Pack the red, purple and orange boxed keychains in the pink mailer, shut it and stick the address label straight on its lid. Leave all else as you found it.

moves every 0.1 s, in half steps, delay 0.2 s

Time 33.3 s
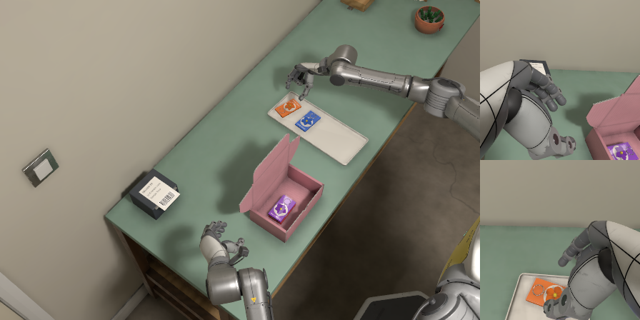C556 R538852558461586467442505581036t513515634i516586636m507547580r489543571e645800502 L485821400545567559580500440048t513481634i525417635m506417635r489416631e521787274

hold
R495526493
R490554489
R491562486500502500500
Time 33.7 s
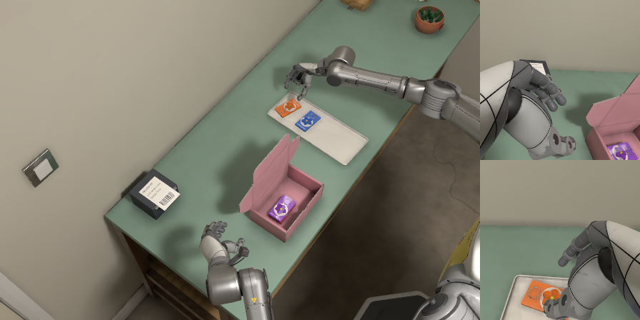C556 R538853558461586469443504582036t513515634i516586636m507547580r489543571e645800501 L485821400545567559580500440048t513481634i525417635m506417635r489416631e521787274

R494552487e469514483
R494546489
R495536491
R498520494
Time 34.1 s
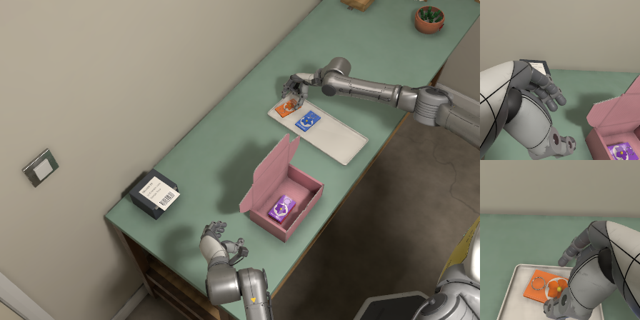C556 R536866556461587469443504582036t513515634i516586636m507547580r489543571e639805497 L485821400545567559580500440048t513481634i525417635m506417635r489416631e521787274

hold
hold
R504500499i500498500
Rt501504500i500495500
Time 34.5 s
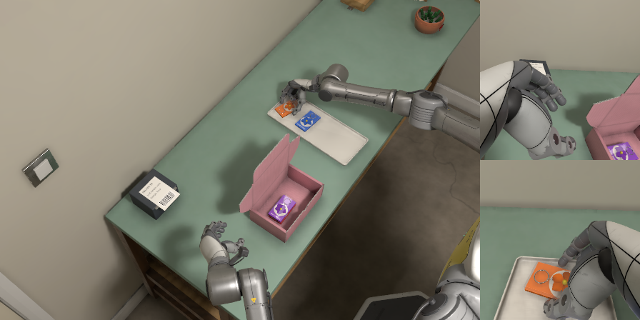C556 R535870555461586469443504582035t513515634i517585636m507547580r489543571e637806495 L485821400545567559580500440048t513481634i525417635m506417635r489416631e521787274

R503500497t501507500
R503496497t500503500i499495500
R504478494t500499500i500498500
R507454489t500503499i500494499m500500499
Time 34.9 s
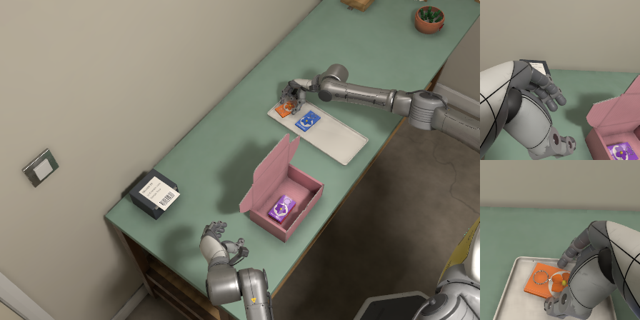C556 R535870556460587469444503582030t513519634i517583636m507547580r489543571e636806495 L485821400545567559580500440048t513481634i525417635m506417635r489416631e521787274

R517436471500496500500t500510498i501490498m500500496r500500497
R528432446500492500500t501514498i501488498
R538444426500490500500t500513498m500500497r500500497
R542458413498490501500t500514498i501487498m500500497r500500497
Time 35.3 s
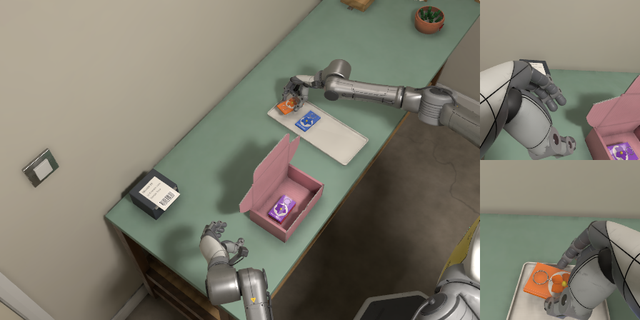C556 R537860551461587469442503582029t513519634i516580635m507547578r489543569e645805499 L485821400545567559580500440048t513481634i525417635m506417635r489416631e521787274

R543470409496490501500t500513498m500500497r500500497
R541478405496490501500t500513498m500500497r500500497e565506505
R541482403497490499500t500513498m500500497r500501497
R541484403497490499500t500513498m500500497r500501497
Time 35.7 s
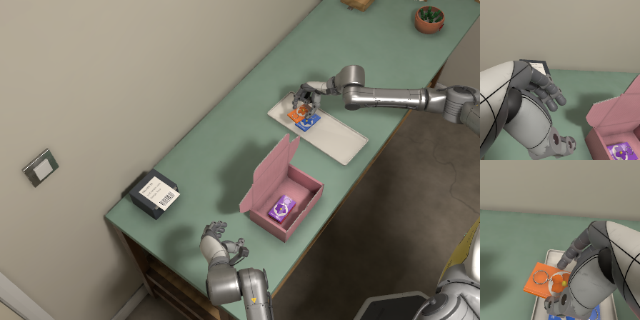C556 R546851530463587467437503578028t513519634i516580635m507547574r489543565e668808502 L485821400545567559580500440048t513481634i525417635m506417635r489416631e521788274

R538484402498490501500t500513498m500500497r500501497
R536486401498490501500t500513498m500500497r500501498
R529488399497490499500t500513498m500501497r500501498
R520488398497490499500t500513498r500502499
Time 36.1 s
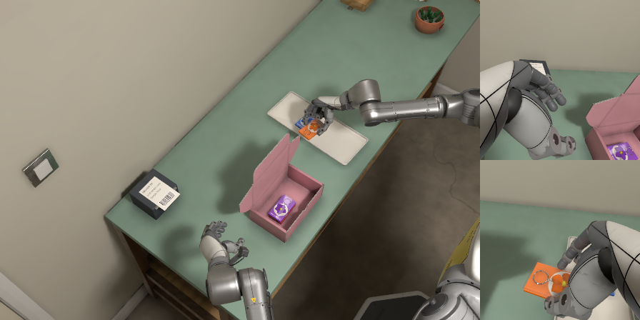C556 R554848512465587465433502574028t513519634i516580635m507547570r489544562e677810501 L485821400545567559580500440048t513481634i525417635m506417635r489416631e521788274

R506488396497490499500t500513498
R494490396497490499500t500513498e477520489
R480492399497490499500t500513498e459522487
R468492401498490501500t500513498e444526484
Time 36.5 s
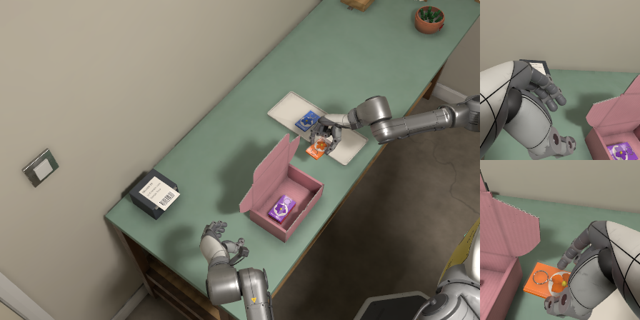C556 R556846487468587462428503569029t513519634i516580635m507548568r489546561e679815498 L485821400545567559580500440048t513481634i525417635m506417635r489416631e521788274

R457496405500492500500t500513498e430528480
R448500412499492498500t500513498
R445504422498492501500t500513498
R444512430498492501500t500513498
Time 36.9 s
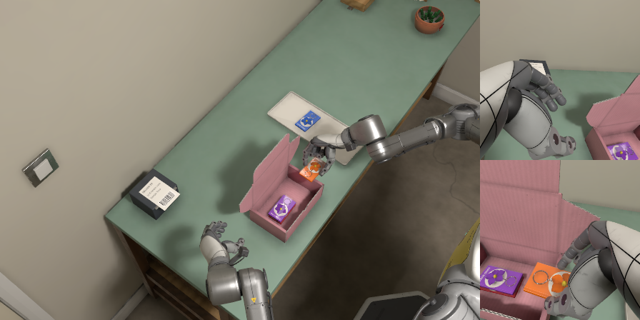C556 R546845466471587460424504565029t513519634i516580635m507548568r489547561e665821493 L485821400545567559580500440048t513481634i525417635m506417635r489416631e521788274

R448516442500494500500t500513498
R451522451500496500500t499513498
R455530461501498502500t499513498
R457538468t499513498e457516468
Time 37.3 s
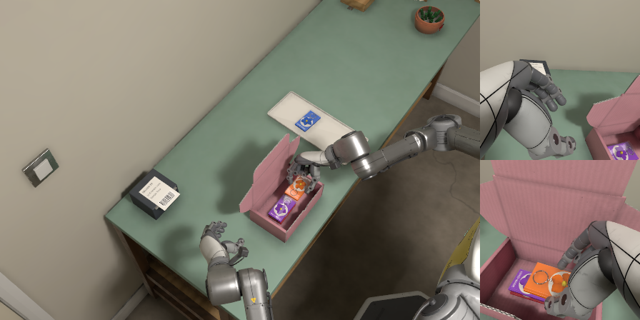C556 R534849453473587458421505561029t513519634i516580635m507548568r489547561e651826486 L485821400545567559580500440048t513481634i525417635m506417635r489416631e521788274

R462544477t499513498i502487498
R472548486t499513498
R487544494t499513498
R499534498t499513498
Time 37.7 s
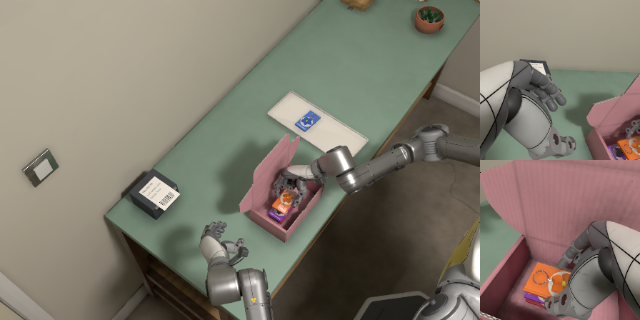C556 R525859447473587458420504560029t513519634i517580635m507548568r489547561e643830480 L485821400545567559580500440048t513481634i525417635m506417635r489416631e521787274

R503518501t499513498
Rt499513498
Rt499514498
Rt499514498
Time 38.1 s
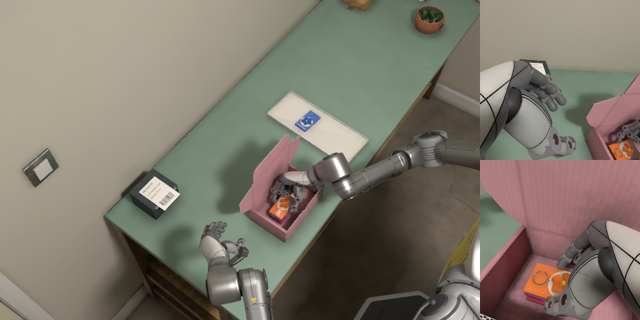C556 R524863447472587459421504561029t513519634i517580635m507548568r489547561e644832478 L485821400545567559580500440048t513481634i525417635m506417635r489416631e521787274

Rt499514498
Rt499514498
Rt499507499i500494499
R503498501t500499500i500499500
Ri500501500
hold
Rt500499500i500501500
Ri500501500
R504484501t499496500i500504500
R504460501
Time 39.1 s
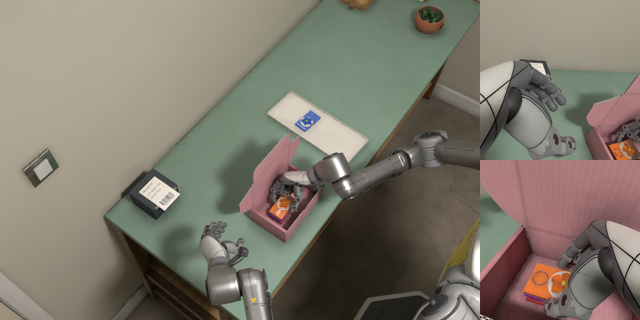C556 R524863447472587459421504561033t513516634i517582636m507548568r489547561e644832478 L485821400545567559580500440048t513481634i525417635m506417635r489416631e521787274

R506436500502500499500t500498500i500504500m500499503r500499503
R513420502t500501500m500499506r500499505e483462531
R516418503503500497500m500500506r500499506
R516426503503498497500i499500500m500500507r500499506
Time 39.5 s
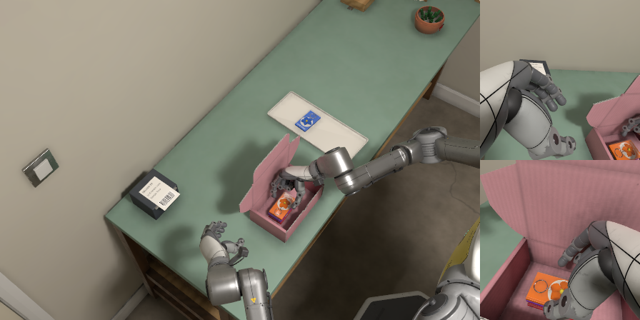C556 R526851447472587459421503561037t513514634i517586636m507547571r489546563e642827482 L485821400545567559580500440048t513481634i525417635m506417635r489416631e521788274

R511448502m500500506r500499505
R506476500m500499505r500498504
Rr500499502
hold
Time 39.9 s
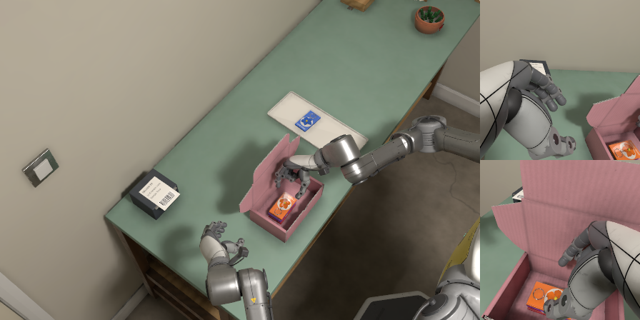C556 R528840447474588461421503561036t513515634i516586636m507547579r489544570e640822486 L485821400545567559580500440048t513481634i525417635m506417635r489416631e521788274

hold
hold
hold
R503498503
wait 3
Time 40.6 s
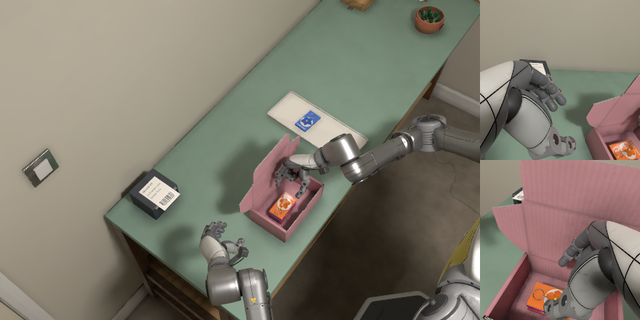C556 R528840448474588460420504560036t513515634i516586636m507547580r489543571e640822486 L485821400545567559580500440048t513481634i525417635m506417635r489416631e521788274

R506468500506500498500t500502500i500496500 L528516514496488501500t501496500i500502500m500503500r500504500
R506434500509500495500t501505500i500493500 L557534529493476505500t501495500i500506500m500505500r500505500
R508412499511500494500t501508500i500490500 L574544538493468505500t501495500i500509500r500505500
R509404501513500494500t501510500i500489500e453434523 L578546541495464504500t501496500i500504500m500505500r500505500
R509400501514500491500t501509500i500494500e451424523 L576548543493464505500t501496500i500503500m500505500r500505500
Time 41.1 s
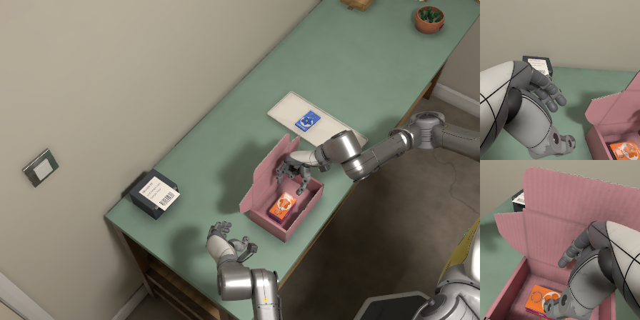C556 R528831448476590464421503561030t513518634i516581636m507547580r489543571e635816489 L492826404537570561586499450041t514478634i525421635m506421635r489420631e525802276

R505400502514498491500t500501500 L577550545493466505500
R496404512512498492500t500506499i501490498m500500499r500500499 L569554548495474504500t500494499i500503500m500501500
R484410522510500492500t500499500i500498500m500501501r500500501 L559560547496484501500t500500501i500500501m500501500
R465432540509500495500t501503500r500500501 L547558545498492501500t500498500i500501500m500501500
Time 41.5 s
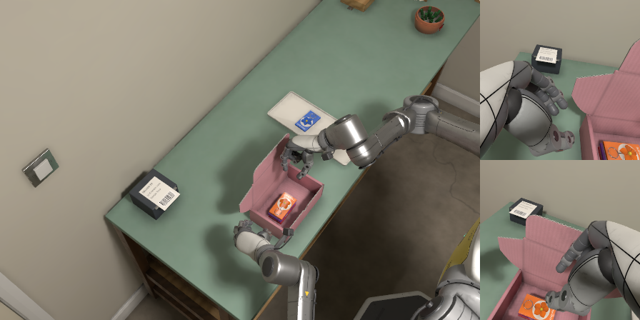C556 R530813449480594472421501561018t515526634i516574636m507547580r489543571e628804492 L505836412520573565596500471032t515474634i525425635m506426635r489425631e533822286

R451456553508500497500t500507499i500495499m500501500r501500500 L536552538t501489498i499506499m500504499
R449486549504500499500t501517496i502483495m500500497r500500497 L520532523t500500499i500501500m500499500
R456508538t500500501i500501500m500499500r500500499 Lt499503500m500499500
R476512521i499508502m500500501r500500501
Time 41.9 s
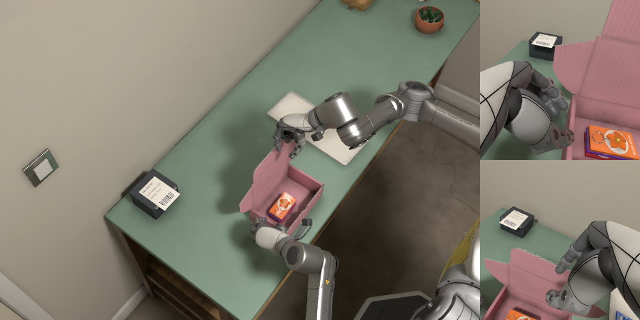C556 R521798459485597479421501561010t515532633i517567635m507547580r490543571e619789493 L515849422514575565598500479022t516466633i524429635m506428635r489426631e543838299

Rm500500502r500500502
Li500499500
Rt500499500
R502502499t501505500i500497500
